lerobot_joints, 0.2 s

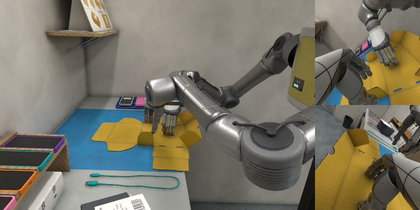R joints 21 34 -18 117 64 -86 -28, 551 -193 868, 1 1 -100, 31 95 1, 66, tips 12 9 134, 25 91 135, 6 91 135, -11 93 131. L joints 59 34 -56 100 79 -50 -18, 637 -55 955, 9 -22 -97, -12 97 -23, 44, tips 12 -11 134, 25 -71 135, 7 -72 135, -11 -71 131. Torso joints 745. Base. Camera 633 731 1316, -1 -94 -34, -100 0 3
{"right_j1.pos": 21.2, "right_j2.pos": 34.4, "right_j3.pos": -17.6, "right_j4.pos": 116.7, "right_j5.pos": 64.2, "right_j6.pos": -86.2, "right_j7.pos": -28.1, "right_grip.pos": 64, "right_thumb_x.pos": 11.8, "right_thumb_y.pos": 8.8, "right_thumb_z.pos": 133.6, "right_index_x.pos": 25.4, "right_index_y.pos": 91.5, "right_index_z.pos": 135.4, "right_middle_x.pos": 6.2, "right_middle_y.pos": 90.9, "right_middle_z.pos": 135.1, "right_ring_x.pos": -11.2, "right_ring_y.pos": 92.9, "right_ring_z.pos": 131.3, "left_j1.pos": 58.7, "left_j2.pos": 34.1, "left_j3.pos": -56.1, "left_j4.pos": 99.8, "left_j5.pos": 78.6, "left_j6.pos": -49.9, "left_j7.pos": -17.8, "left_grip.pos": 43, "left_thumb_x.pos": 12.2, "left_thumb_y.pos": -11.3, "left_thumb_z.pos": 133.9, "left_index_x.pos": 24.7, "left_index_y.pos": -71.2, "left_index_z.pos": 135.4, "left_middle_x.pos": 6.7, "left_middle_y.pos": -72.2, "left_middle_z.pos": 135.3, "left_ring_x.pos": -11.2, "left_ring_y.pos": -71.1, "left_ring_z.pos": 131.4, "t1.pos": 745.0, "forward.pos": 0.0, "left.pos": 0.0, "turn_left.pos": 0.0}

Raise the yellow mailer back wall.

{"right_j1.pos": 20.5, "right_j2.pos": 34.0, "right_j3.pos": -18.2, "right_j4.pos": 115.5, "right_j5.pos": 63.7, "right_j6.pos": -85.5, "right_j7.pos": -29.3, "right_grip.pos": 66, "right_thumb_x.pos": 12.0, "right_thumb_y.pos": 9.5, "right_thumb_z.pos": 133.5, "right_index_x.pos": 24.6, "right_index_y.pos": 92.0, "right_index_z.pos": 135.7, "right_middle_x.pos": 7.2, "right_middle_y.pos": 96.2, "right_middle_z.pos": 136.4, "right_ring_x.pos": -11.2, "right_ring_y.pos": 92.4, "right_ring_z.pos": 131.3, "left_j1.pos": 62.1, "left_j2.pos": 30.0, "left_j3.pos": -56.0, "left_j4.pos": 87.3, "left_j5.pos": 91.8, "left_j6.pos": -54.1, "left_j7.pos": -39.3, "left_grip.pos": 34, "left_thumb_x.pos": 13.2, "left_thumb_y.pos": -18.1, "left_thumb_z.pos": 133.9, "left_index_x.pos": 24.6, "left_index_y.pos": -68.1, "left_index_z.pos": 135.4, "left_middle_x.pos": 6.7, "left_middle_y.pos": -68.3, "left_middle_z.pos": 135.2, "left_ring_x.pos": -11.2, "left_ring_y.pos": -68.7, "left_ring_z.pos": 131.4, "t1.pos": 743.7, "forward.pos": -0.1, "left.pos": 0.0, "turn_left.pos": 0.0}
